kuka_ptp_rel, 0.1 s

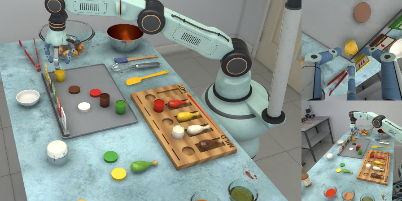R joints 26 51 31 6 86 -36, 608 -284 90, 6 1 -100, 98 17 6, 54, tips 0 -35 146, 30 17 146, -30 18 146. Torso joints 216. Base. Camera 822 978 871, -36 -71 -61, -91 41 7

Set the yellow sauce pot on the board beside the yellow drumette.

PTP_REL {A1 -0.05, A2 -0.14, A3 1.73, A4 0.01, A5 -1.59, A6 -0.13}
GRIP(53.5)
